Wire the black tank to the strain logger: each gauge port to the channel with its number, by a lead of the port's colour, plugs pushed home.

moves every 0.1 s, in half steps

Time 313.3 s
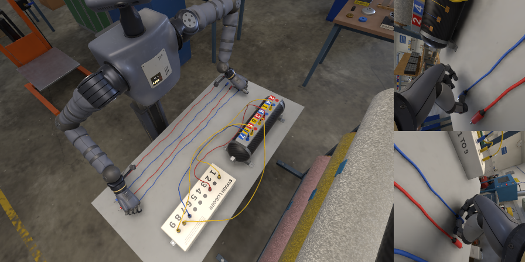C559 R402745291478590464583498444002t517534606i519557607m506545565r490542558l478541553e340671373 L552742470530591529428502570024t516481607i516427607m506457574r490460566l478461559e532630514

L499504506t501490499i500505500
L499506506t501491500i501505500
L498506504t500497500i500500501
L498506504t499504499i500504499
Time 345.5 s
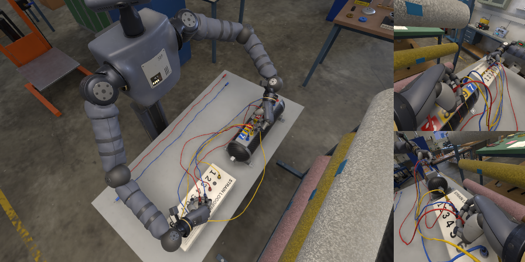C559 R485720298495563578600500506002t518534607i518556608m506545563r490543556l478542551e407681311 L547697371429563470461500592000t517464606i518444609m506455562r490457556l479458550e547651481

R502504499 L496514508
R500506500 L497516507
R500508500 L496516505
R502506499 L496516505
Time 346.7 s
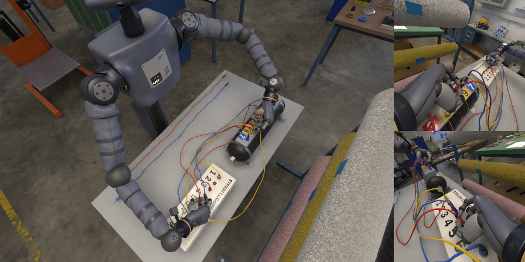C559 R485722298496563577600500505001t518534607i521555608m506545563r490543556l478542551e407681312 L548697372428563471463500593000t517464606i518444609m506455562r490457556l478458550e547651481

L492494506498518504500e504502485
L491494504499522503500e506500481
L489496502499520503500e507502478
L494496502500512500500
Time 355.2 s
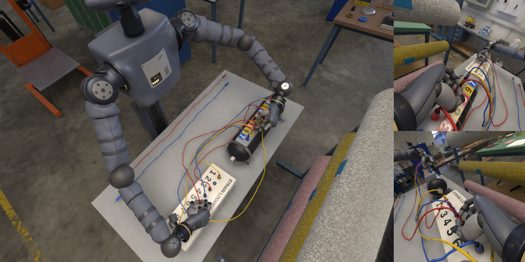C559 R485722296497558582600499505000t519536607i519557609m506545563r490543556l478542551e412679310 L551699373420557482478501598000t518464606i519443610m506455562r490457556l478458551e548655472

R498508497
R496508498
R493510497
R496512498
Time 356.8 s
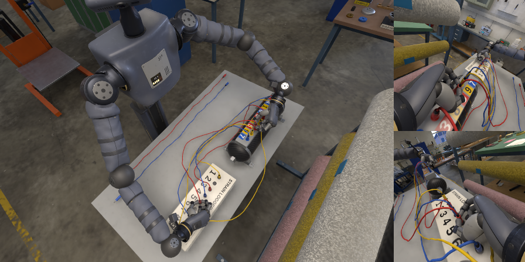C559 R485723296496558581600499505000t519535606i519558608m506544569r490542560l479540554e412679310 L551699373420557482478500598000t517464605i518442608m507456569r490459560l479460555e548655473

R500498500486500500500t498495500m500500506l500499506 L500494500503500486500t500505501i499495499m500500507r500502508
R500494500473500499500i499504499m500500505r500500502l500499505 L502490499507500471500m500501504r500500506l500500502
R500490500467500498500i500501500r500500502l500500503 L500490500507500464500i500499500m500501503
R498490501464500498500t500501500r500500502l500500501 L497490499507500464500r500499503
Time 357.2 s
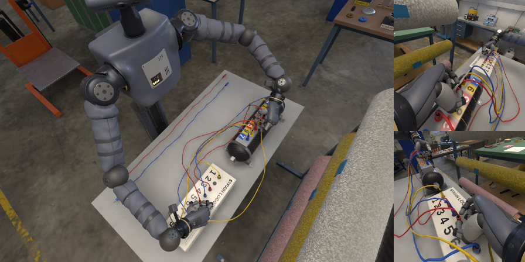C559 R485722295497574567600500505007t517531607i518563607m506543574r490541563l479539560e405681311 L552698373434574485478500598007t517469607i518438608m507457574r490460567l478460558e549651476

R499490503463500499500t500501500r500500502 L499490498510500464500t500499500r500500501l500500502
R499490503463500499500r500500502 L502490499510500464500r500500499
R501492502464500498500 L502492499507500464500e508466509
R501492502464500498500r500499501 L500492500507500464500e509464506
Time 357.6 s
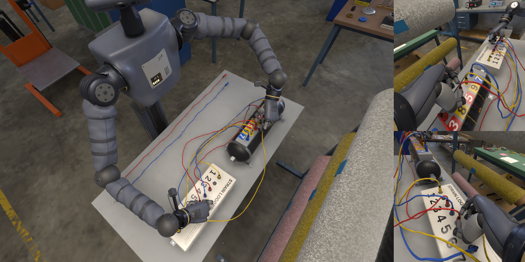C559 R485721295498588547600500505006t517532607i518562608m506543574r490541565l478539560e396681312 L553697373454588490478500598006t517468607i518438608m507457575r490460567l478461559e551643478

R499492503464500498500r500499501 L497490499508500466500r500500499l501500500
R499492503467500498500 L500492500507500468500
R501494502480500499500 L500496500505500479500
R501498502
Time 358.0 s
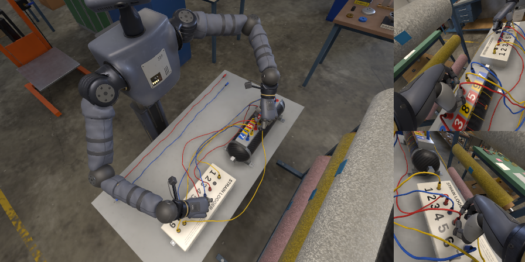C559 R485719294499597525600500505006t517532607i518562608m506543574r490540566l478539560e391680312 L553695373474597495478500598005t517467607i518438608m507457575r490460566l479461559e552639478

L502500499
hold
Rt500504500i500496500 L500500500t500497500i500504500
Ri500495500 L496504501t500496500i500505500
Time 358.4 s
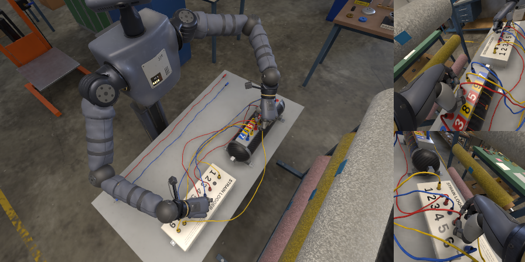C559 R485719294499597526600500505003t517534607i518560608m506543574r490540566l478539560e391680312 L553696373474596495478500598003t517466607i518439608m507457575r490460566l479461559e552639478

Rt500504500 L494508499
Ri500495500 Li500505500
Ri500495500 Lt500498500i500505500
Rt500501500i500495500 Li500505500
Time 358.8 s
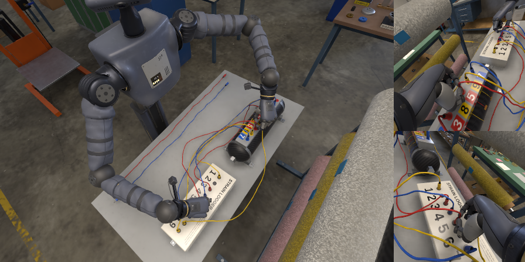C559 R485719294499597526600500505000t517536607i519555608m506543574r490540566l478539560e391680312 L553697373474596495478500598000t517463607i519445608m507457575r490460566l479461559e552639478

Rt500498499i500499499 L501500502t500502500i500501500
Rt501506496i501493496m500500498r500500499l500500498 Lt501495496i501507496m500500498r500500498l500500499
R500502500t502513492i503488492m500500497r500500497l501500497 L504502502t502487492i503513491m500500497r500500497l500500497
R499506498t502517490i503485490m500500497 L504504502t503483490i504517489m500500497r500500497
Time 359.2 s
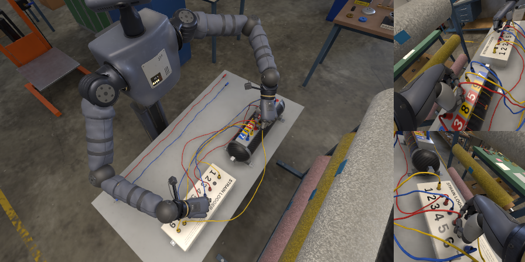C559 R485719294499597526600500505000t517536606i519554608m506544573r490540565l478539558e391680312 L553697373474596495478500598000t517464606i519446608m507457573r490460565l479460558e552639478

R499510498m500500497r500500497l501501497 L502508503t502485491i503515490m500500497r500500497l501500497
R498516501m500500497r500500497 L499512503t502487493i503513492m500500497r500500497
R498520504i503484490m500500497l501500498 L498518501t502485492i503514491m500500497r500500497l501499498
R499524503m500500497r500500497l500500498 L499522498t502484491i503516490m500500497r500500497l500500498
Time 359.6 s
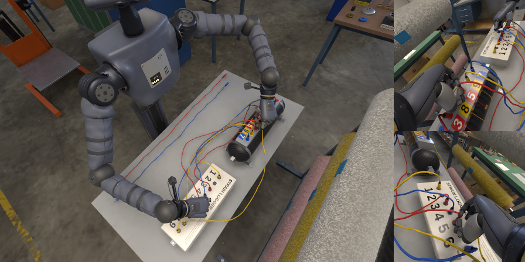C559 R485720294500597526600499505000t518537606i519554607m507544569r490540561l479540555e391680313 L553697373475596494478501598000t518464606i519446607m507456569r490460561l479460555e552639478

R501530502 L501524497t502483490m500500497l500500498
R500530500m500500497r500501497l500500498 L500528500m500500497r500499497l500500498
R497534502 L499532503i503516490m500500497l500499498
R496536501t503516492i503485491m500500497r500501498l500501498 L499532503503500501500m500500497
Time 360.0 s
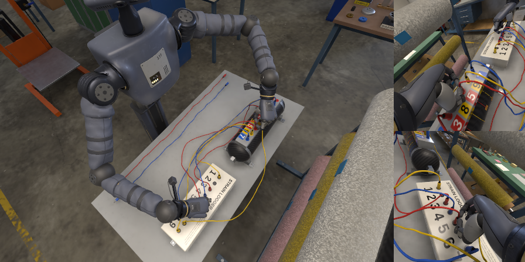C559 R485721294501597525600498505000t517536604i519554606m507544565r490541558l479540553e392681313 L553697373475597493478502597000t518464605i519446607m507456565r490459558l479459552e552640478

R494538499 L501534502m500499498r500499499l500499499
R496538498 L504534502
R499536498m500501499r499501499l500501499
L498524501m500499499r499499499l500499499
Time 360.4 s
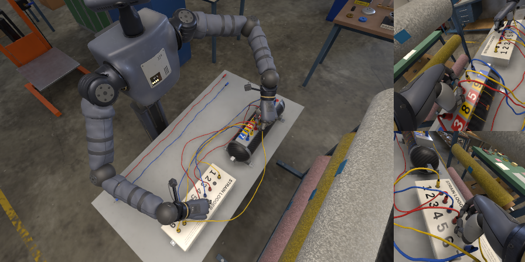C559 R485722293500597526600498504000t517536604i519554606m507544563r490541557l478541552e392681313 L554699373475597493478502597000t518464605i519446607m507456563r490459557l478459551e552640478

hold
Rr500501499
hold
R499526506t502512495i502489495 L498522501r500499500
R499516503t501504498i501496498 L500514500t501489495i502510494m500501503r500500501l500501501
R501506502t500499500i500501500r500499500 L503506501t500499500i500499498m500502507r500501504l501502505
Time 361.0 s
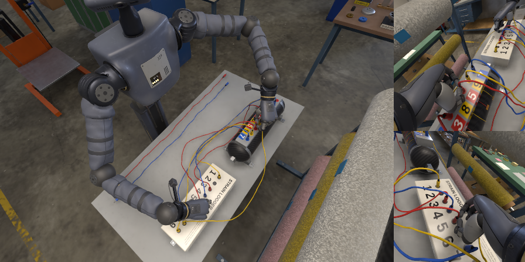C559 R485722293500597526600499505000t517536604i519554606m507545563r490542556l478541551e392681313 L554699373475597494478501598000t518464605i519446607m507455564r490458557l478458551e552640478

R501502502t500497500i500502500 L503502501t500507502i499490500r500502508l501503506
R500500500t500496500i499504500 L503500501t500509503i499489501l501502507
R499498498t500495500i499505500 L503498501t499510503i498490501m500500502l500501504
R499494496t500495501i498508501m500499505r500499502l500499504 L503494501t499503500i499496501m499500505r500500502
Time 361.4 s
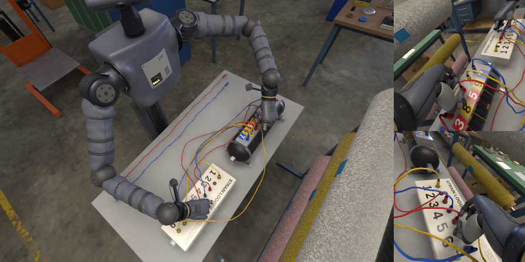C559 R485722293499597526600500505005t517531604i519558606m507545563r490541556l478541551e392681313 L555698373475597494478500598012t517473608i517435608m507457570r490460564l478461559e552640478

R500488490t501497502i499507502m500500506r500499506l500499503 L507486500t500500499r500500502l500500501
R499480488m500500506r500499505l501498506 L512478504i500501500
R494472487m500500506l501499504 L513468513
R484466491i500501500m500499505r500500502l500500503 L512458525
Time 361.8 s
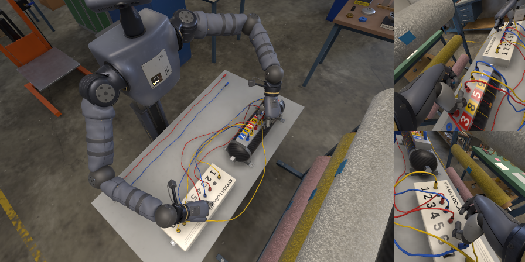C559 R485717290499597526600500505010t517529606i518564608m507544571r490540562l479539557e392679311 L557693375475597494478500598011t518472607i517434608m506457574r490460566l478461559e552638479

R461466495497502499500r500500502l500500502 L509458549
R440468500494506502500r500500502 L505466574
R423478504491510504500r500500502 L497484592
R417488506488512503500r500500502l501500501 L493498599502498499500
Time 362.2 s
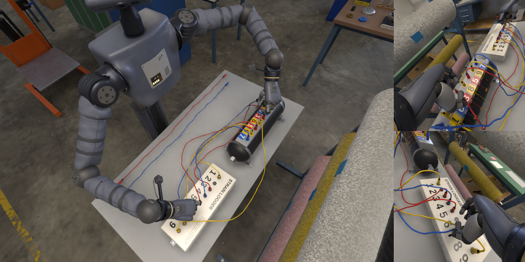C559 R471711290499598520600502499010t518529606i518565607m507543574r490540564l478539559e379674311 L558687392475597494477500597011t518472607i517435608m506457574r490460566l478461559e548633493

R415496510488512503500r500500502 L491510601504494495500
R415502510488514503500 L490518599504492492500
R415506510487514506500 L487524598506490491500
R415508510487514506500e422470546 L486528597508488490500
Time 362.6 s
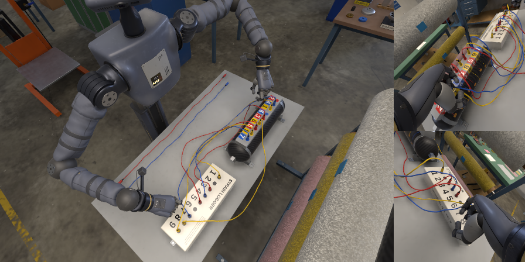C559 R452711292497599510599504488010t518529606i518565607m507543574r490540566l479539559e358666317 L556691414482598496471498596011t518472607i517435608m506457574r490460566l478461559e536625511

R416512511486514505500e430482560 L485532595508488490500
R416514511486514505500 L485534595508488487500
R416516511487514506500 L484536593508488487500
R419518512487514506500 L483538592508488487500e441462541
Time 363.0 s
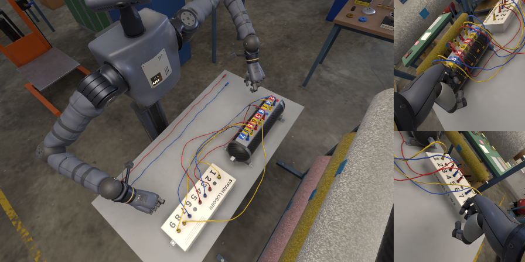C559 R433714294495600501597505477010t518529606i518565607m507543574r490540566l479539559e343663332 L553699435491600501461496592011t518472607i517435608m506457574r490460566l478461559e523615522

R419518512485516506500 L482540590508486487500
R419518512485516506500m500500501 L482542590510484486500
R420520514485516506500e471496602 L477544591510484486500
R420522514485516506500e488514617 L476544589509484484500
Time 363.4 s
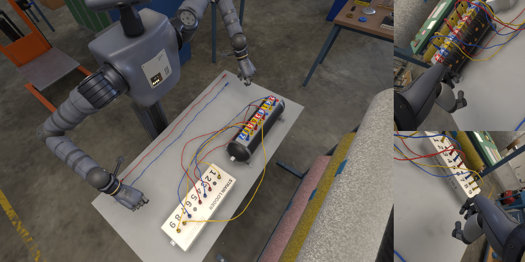C559 R415718296491599489593505464010t518529606i518565607m507543574r490540566l479539559e335662353 L548708455501600507450495586011t518472607i517435608m506457574r490460566l478461559e511608528

R420524514483516507500e508528628 L477546586510484483500
R420524514483516507500e526538635 L474548586512484482500
R422526514483518507500e531526624 L470552584511482480500
R428530515483518507500e517496595 L468552577511482480500
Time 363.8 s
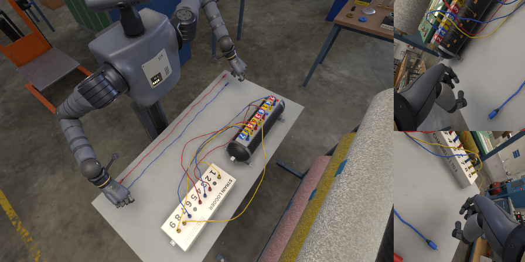C559 R400723298486597480588503453010t518529606i518565607m507543574r490540566l479539559e339668382 L544717472512598514440496580011t518472607i517435608m506457574r490460566l478461559e492616536

R447522512486514505500e505484560 L475538551508486487500
R472514505492508503500e505492533 L484522526507492493500
R484512501497506502500e507500522 L490516514505494494500
R487512502497504502500 L493516515504494495500
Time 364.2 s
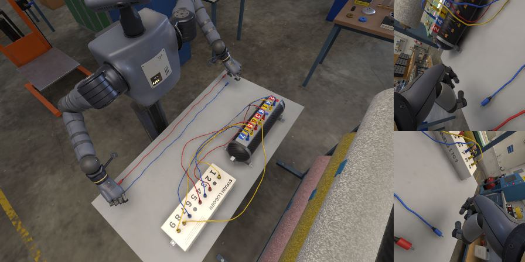C559 R391727300481595474584502446010t518529606i518565607m507543574r490540566l479539559e340666391 L539724480519596521433498574011t518472607i517435608m506457574r490460566l478461559e477625537

R485510506494504502500 L491516523505494497500e512490499
R483508507494506502500 L489514522505494497500e564458498
R483508504496506501500 L490516521507494495500e599442493
R487510502496504501500 L494516516504494495500e619448479
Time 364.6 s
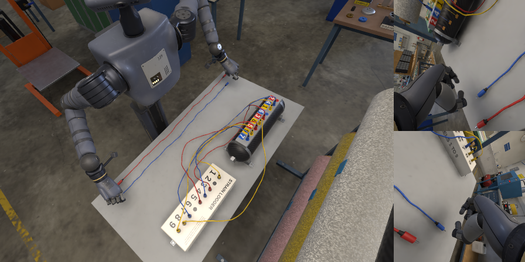C559 R387728301479593471582500443010t518529606i518565607m507543574r490540566l479539559e342666396 L537727486521594526429497571011t518472607i517435608m506457574r490460566l478461559e487618537

R479522505492508503500 L487526513503492491500e649470459
R470536509489514505500 L476542519507486485500e675508434
R473542511489510502500 L475546517504486485500e649544427
R486542507494504502500 L482544510503492491500
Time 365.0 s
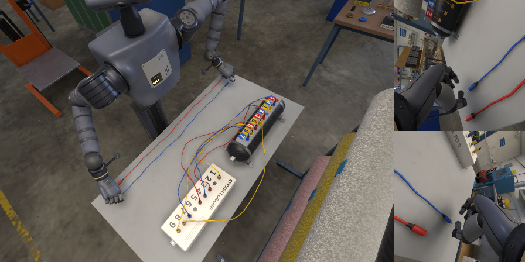C559 R381736303475591466578498437010t518529606i518565607m507543574r490540566l479539559e347667403 L533735489527591530424502565011t518472607i517435608m506457574r490460566l478461559e520619525

R492530503 L491528504
R497514499 L496510501502498499500
hold
hold
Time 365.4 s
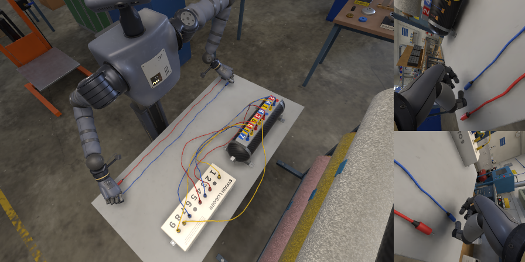C559 R381739303475590466578498437010t518529606i518565607m507543574r490540566l479539559e348668403 L532738490528591531423502564011t518472607i517435608m506457574r490460566l478461559e526624520

hold
hold
R502508503 L495510496
R503516505 L489518491
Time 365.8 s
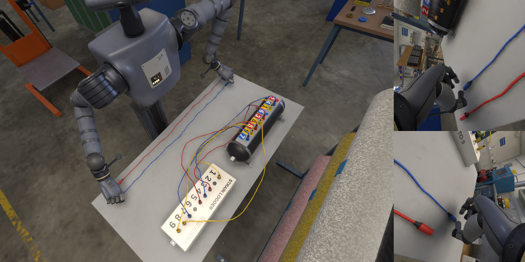C559 R381739303475590466578498437010t518529606i518565607m507543574r490540566l479539559e348669403 L532739490528591531423502564011t518472607i517435608m506457574r490460566l478461559e527625519

R505520507 L487522487500502500500
R505520507 L489520488e518528480
R503518505 L494518495e510524486
R501514502 L497516499e506518491
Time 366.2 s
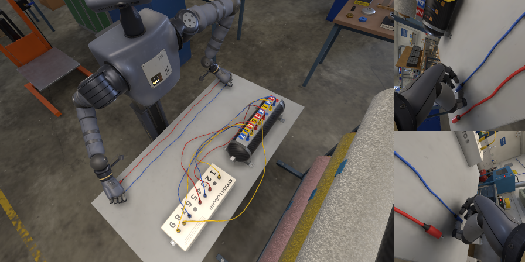C559 R382744304475590466578498437010t518529606i518565607m507543574r490540566l479539559e350670403 L530744488528591531424502564011t518472607i517435608m506457574r490460566l478461559e532631514

R498512501502500499500 L500512500e503514493
R500510500 L499510498e502506499
hold
Rt500499501
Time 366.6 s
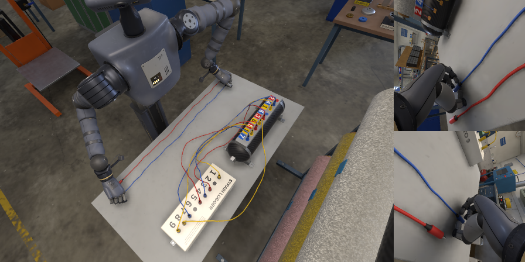C559 R382745304475591466578498437009t517529606i518564607m507543574r490540566l479539559e349670403 L530745487528591531424502564011t517471606i517435607m506457574r490460566l478461559e532633514

Ri499501501
hold
Rt501503501i500497501 Lt501497500i501504500
R498504501t500504501i500496501 L502502499t501496500
R498502501 L503502498i500504500
Rt501503500i501496500 L502502499503500501500i500504501
Ri501495500 Lt500498501i500504501
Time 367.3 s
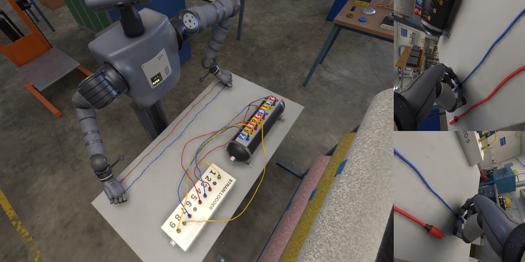C559 R382745304475591466578498437004t517533606i518561607m507543574r490540566l479539559e349670403 L530745487528591531424502564005t517468606i518439607m506457574r490460566l478461559e532633514

Rt501502500 Li500504501
Rt500502500i500496501 Lt500497500i501505500
Rt500500499i499500500m500500499 Lt500497500
Rt500502498i500498498m500500497r500500497l500500497 Lt500501500i500501500
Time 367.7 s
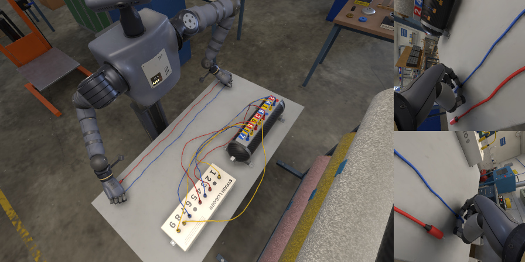C559 R382745304475591466578498437001t517534606i518557608m507543574r490540566l479539559e349670403 L530745487528591532423502564001t517465606i519442608m506457574r490460566l478461559e532633514

Rt501503498i501497498 Lt500499499i500502499m500500499r500500499l501500499
R500500500t501508496i501493496m500500497r500500497 Lt501494496i501507496m500500497r500500497l501499498
R502496499t502511494i502489494m500500497r500500497l501500498 L500498500t502488494i502511494l501500497
R507488495t501509495i502491495m500500497l501501498 L507488495t502488494i502511494m500500497r500500497l501500497e487486513
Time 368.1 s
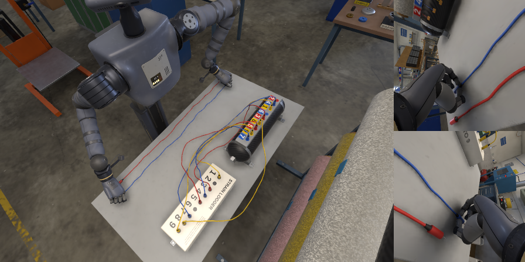C559 R382745304475591467578498437001t518535605i519557607m507543570r490540562l479539556e349671403 L530745487528591532424501564000t518465606i519443607m506457572r490460564l479461557e532633514

R515478487t500507497i501493497m500500497r500500497l501501498 L515478487m500500497r500500497l501500498e483474521
R527470479t500505498i501495498m500500497r500500497l500500498 L526468478t500493497i501507497m500500497l501500498
R540464473m500500497l500500498 L537458465498500501500t500495498i501506498m500500497r500500497l500500498
R552458469503498501500m500500497r500501497l500500498 L546448454493502507500m500500497l500500498
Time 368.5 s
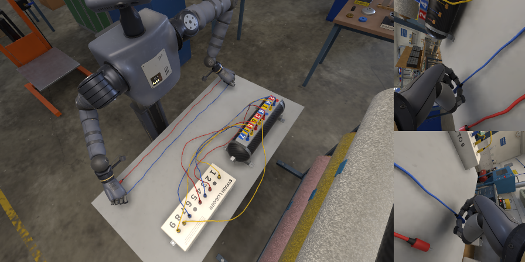C559 R387740301475591466578498437000t518535605i519557607m507543567r490540559l479540554e352675401 L535739483528591532423501564000t518465606i518443607m506457568r490460561l479461555e528626518

R561454465506498498500m500500497l500501498 L553442447489506512500i501506497m500500497r500499497l500500498
R568452465512496497500e492526428 L553438439489508515500m500500497r500499497l500499498e469442521
R571454469515492494500e471512401 L550438435488506518500
R572456470520490494500i501494497m500501499r499502499l500501499 L546438430485506520500m500499498r500499498l500499499
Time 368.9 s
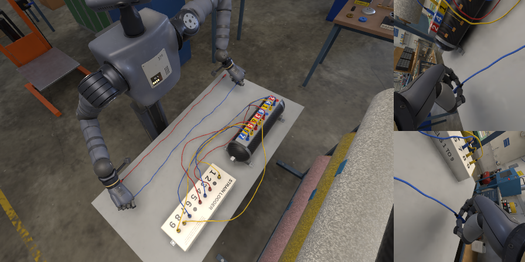C559 R403728293478594473580501440000t518535605i519557607m507543564r490541557l479541552e351680386 L547725469518596523426497568000t518465606i518443608m506457564r490459557l479460552e521614523

R575458475523490491500e489514389 L545436428483508521500
R576456480523488491500m500502499e498508387 L540438431485508520500
R575458485524488493500t500505499 L536440432485508520500m500499499r499499499l500499499
R571460488526488492500t500505498 L530440431484508523500
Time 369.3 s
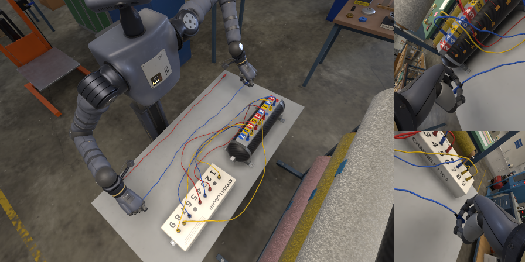C559 R419719289485598488585507448001t517535605i519557607m507545563r490542556l478542551e352683362 L555712453504599511431495573001t518465606i518443608m506456563r490458556l478459551e520609523

R570460489527488489500 L528442430484508523500
R569462491527488489500 L524442428483508521500e529486475
R570462496528488491500 L522444429481508522500
R573464496529488490500 L521444428481508525500
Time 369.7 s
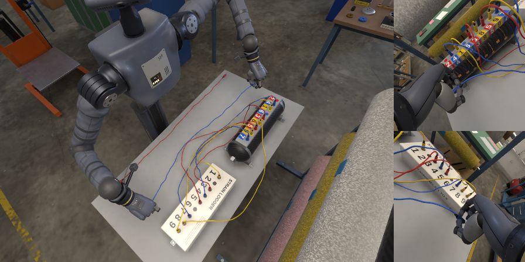C559 R433712288492600505589510456001t517535606i519557607m507545563r490542556l478542551e359684342 L559700439489599501436493577001t518465606i518443608m506455562r490458556l478458551e525607519

R575466500531486489500t501505498 L519442424481510525500r500499500
R572466502531484489500 L514446425481510525500
R570470503531486489500 L511450427479510526500
R566476504531486489500 L508456429479510526500
